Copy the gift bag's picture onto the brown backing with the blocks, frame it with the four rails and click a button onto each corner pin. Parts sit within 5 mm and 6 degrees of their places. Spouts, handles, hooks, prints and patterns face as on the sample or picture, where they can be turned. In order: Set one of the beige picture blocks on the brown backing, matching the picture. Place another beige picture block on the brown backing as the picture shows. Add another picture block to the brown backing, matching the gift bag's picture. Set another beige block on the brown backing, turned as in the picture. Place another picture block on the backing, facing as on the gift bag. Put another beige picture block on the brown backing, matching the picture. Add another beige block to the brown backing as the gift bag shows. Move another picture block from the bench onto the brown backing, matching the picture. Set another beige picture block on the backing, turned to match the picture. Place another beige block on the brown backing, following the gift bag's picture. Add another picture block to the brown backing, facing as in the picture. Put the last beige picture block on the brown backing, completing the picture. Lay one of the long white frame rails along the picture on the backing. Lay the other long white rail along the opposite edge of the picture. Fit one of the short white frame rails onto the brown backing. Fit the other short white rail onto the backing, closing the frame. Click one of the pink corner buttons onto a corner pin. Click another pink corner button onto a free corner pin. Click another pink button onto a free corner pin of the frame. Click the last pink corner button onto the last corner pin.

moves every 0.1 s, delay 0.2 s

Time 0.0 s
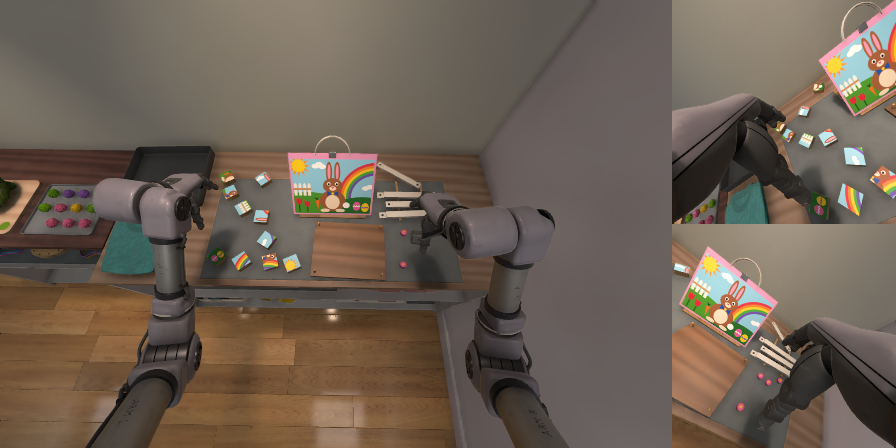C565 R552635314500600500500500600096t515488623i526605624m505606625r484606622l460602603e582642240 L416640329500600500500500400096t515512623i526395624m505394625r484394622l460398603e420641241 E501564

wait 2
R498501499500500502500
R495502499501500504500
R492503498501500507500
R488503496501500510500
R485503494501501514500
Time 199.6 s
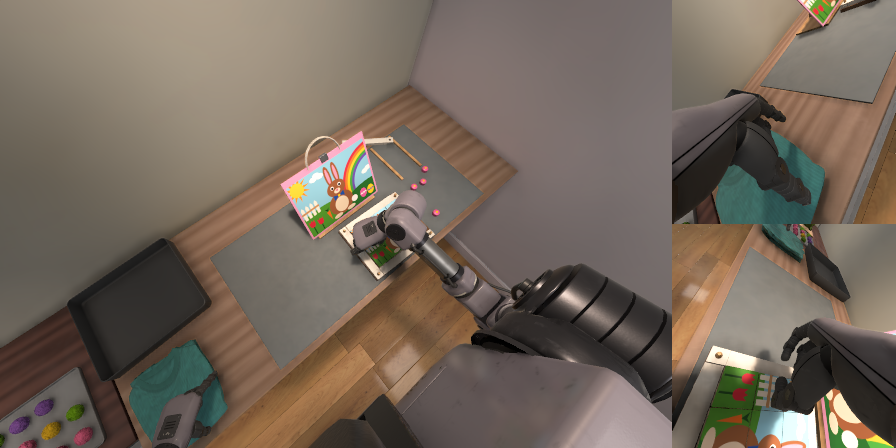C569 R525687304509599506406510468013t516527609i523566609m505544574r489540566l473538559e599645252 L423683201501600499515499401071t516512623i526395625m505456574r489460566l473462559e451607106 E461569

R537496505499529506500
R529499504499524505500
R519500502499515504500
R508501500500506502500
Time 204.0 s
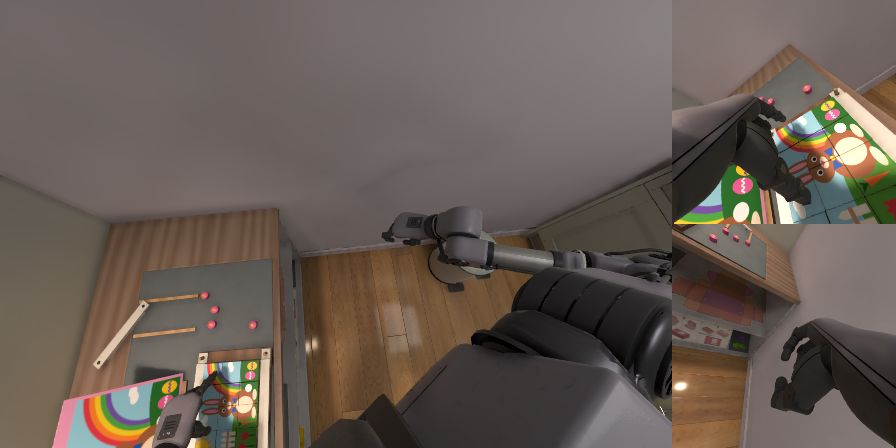C569 R549683308499600500405499531013t516527609i523566609m505544574r489540566l473538559e639605266 L423683201501600499515499401071t516512623i526395625m505456574r489460566l473462559e455607101 E461569

B534491445
B527493457
B519496470
B510498484
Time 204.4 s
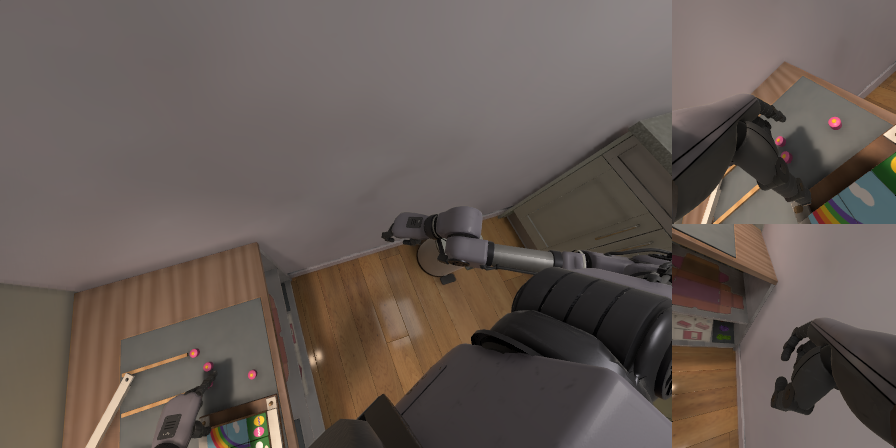C569 R549683308499600500405499531013t516527609i523566609m505544574r489540566l473538559e639605266 L423683201501600499515499401071t516512623i526395625m505456574r489460566l473462559e454607103 E461569

hold
hold
hold
hold
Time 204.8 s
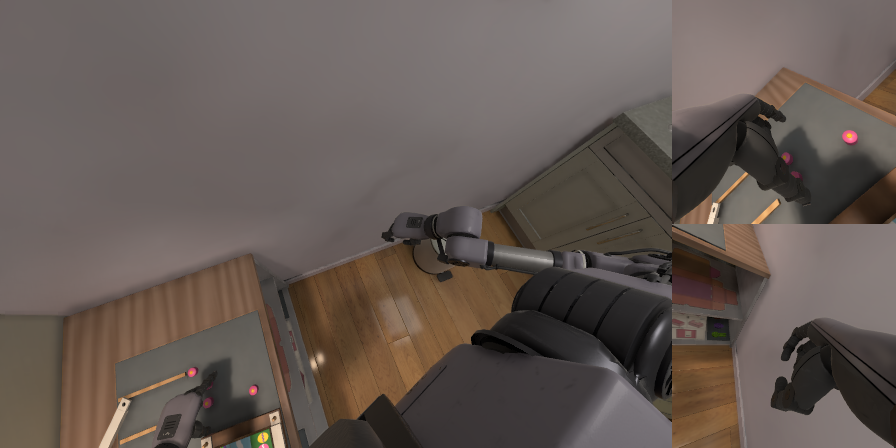C569 R549683308499600500405499531013t516527609i523566609m505544574r489540566l473538559e639605265 L423683201501600499515499401071t516512623i526395625m505456574r489460566l473462559e451607106 E461569

hold
hold
E502500
E515500
E539500
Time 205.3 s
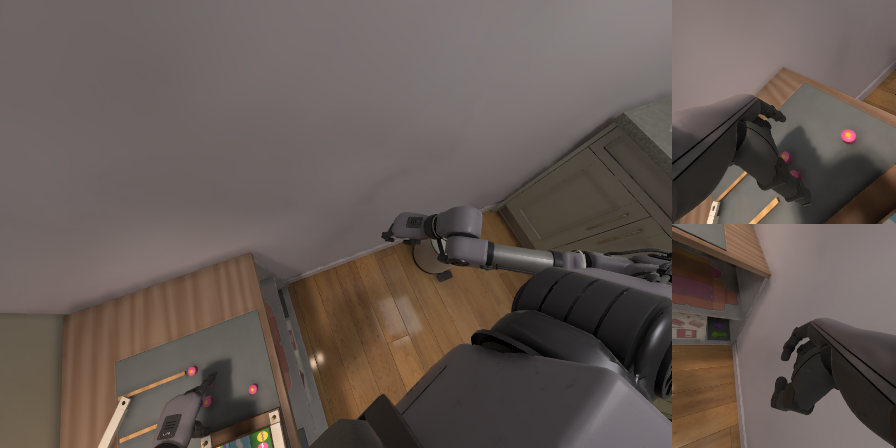C569 R549683308500600500405499531013t516527609i523566609m505544574r489540566l473538559e639605265 L423683201501600499515499401071t516512623i526395625m505456574r489460566l473462559e451607106 E461569

E571500
E603500
E629500
E648500
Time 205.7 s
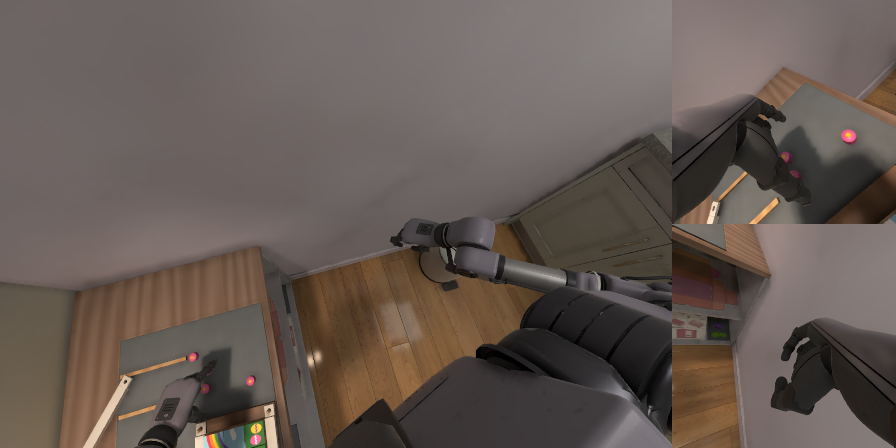C569 R558683301500600500410499543013t516527609i523566609m505544574r489540566l473538559e642605247 L420683212501600499502499400071t516512623i526395625m505456574r489460566l473462559e435607113 E468569

E659500
E657500
E648500
E628500
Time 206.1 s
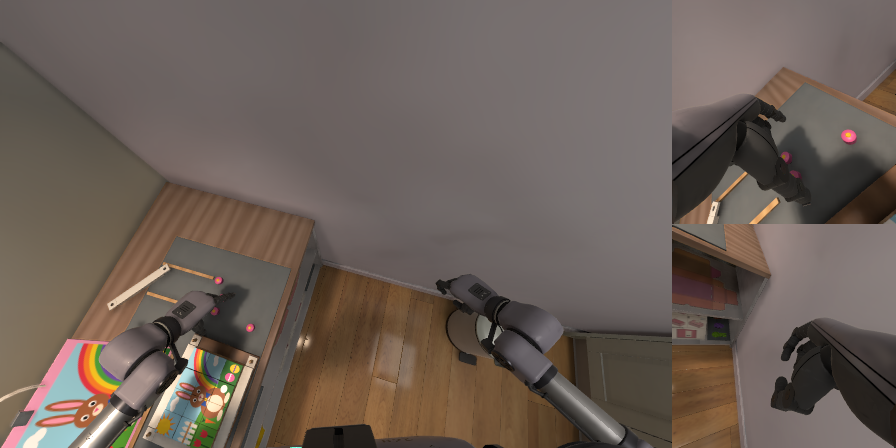C569 R585683260500600500448499585013t516527609i523566609m505544574r489540566l473538559e626605169 L420683261500600499447499415071t516512623i526395625m505456574r489460566l473462559e379607170 E501569

E599500
E566500
hold
hold
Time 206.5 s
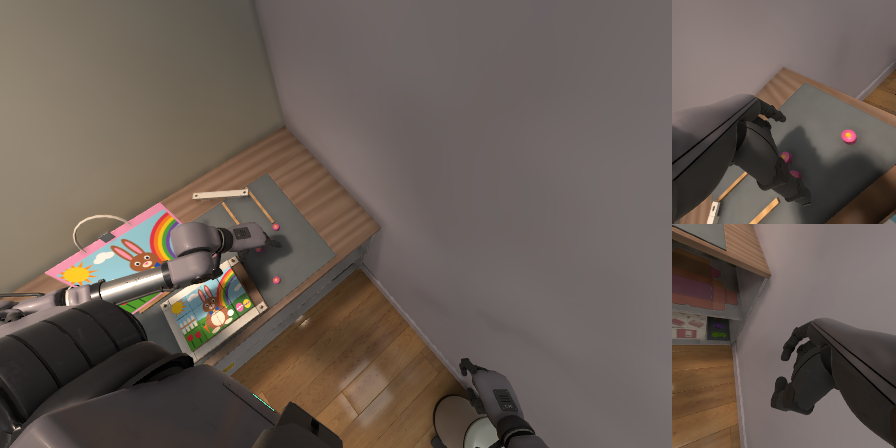C569 R585683211500600501503499600013t516527609i523566609m505544574r489540566l473538559e569605113 L447683301499600499409499458071t516512623i526395625m505456574r489460566l473462559e363607248 E534569

hold
hold
hold
hold
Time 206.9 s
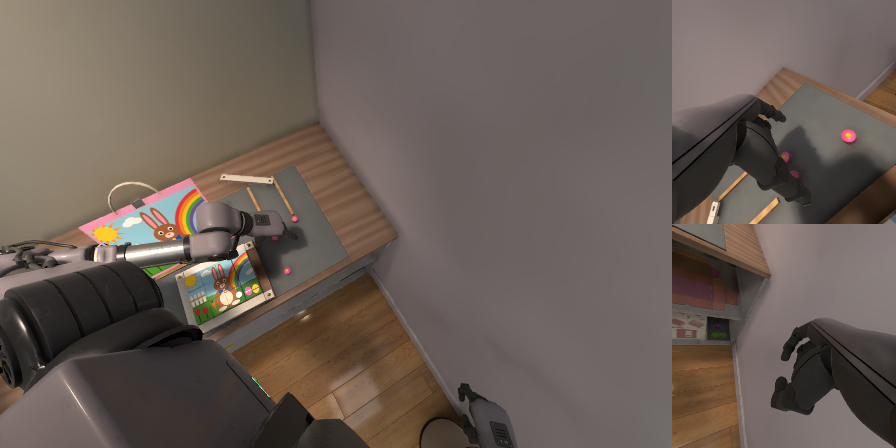C569 R581683201500600501515499599013t516527609i523566609m505544574r489540566l473538559e554605105 L455683308499600499405499469071t516512623i526395625m505456574r489460566l473462559e366607265 E541569

hold
L493501512500493500500t500496501i500503501
L485503526500485500500t499490502i499507501
L477505539499477500500t499487502i499510501
L473505546499472499500t500487499i499510500
L469506551500469499500t500489494i499510497
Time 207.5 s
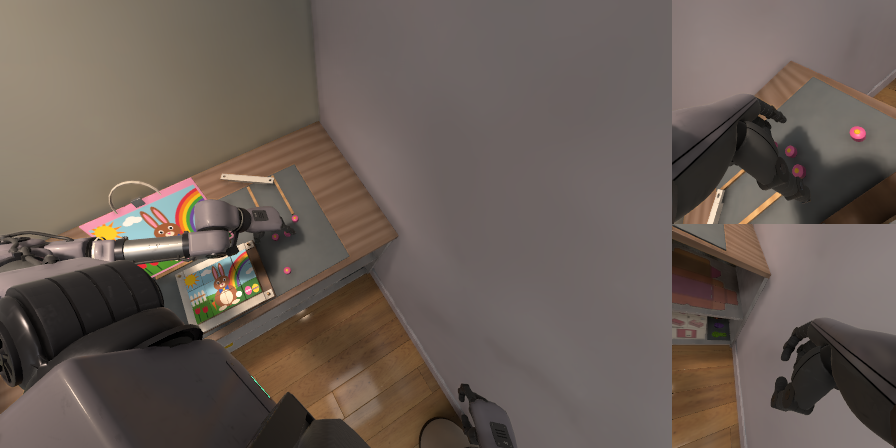C569 R581683201500600501515499599013t516527609i523566609m505544574r489540566l473538559e554605105 L452684313499600499409499459065t515508624i525399626m505456574r489460566l473462559e365603269 E541569

L467506554500468500500t500491490i499510492
L467507555499466500500t500491487i499510488
L467506557500465499500t500491489i499509487
L467506556500466499500t500490494i499509492
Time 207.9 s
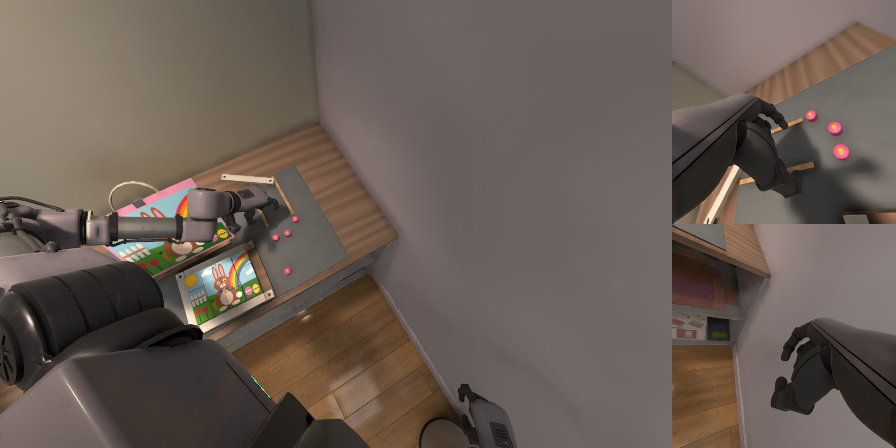C569 R581683201500600501515499599013t516527609i523566609m505544574r489540566l473538559e554605105 L440686333501600497433498425041t515492619i524414622m505456574r489460566l473462559e365593281 E541569

L467507555500468500500t500496497
L468507553500471500500t500497499
L470508548500475500500t500498500
L475507539500481501500t500497500i500503499m500500499
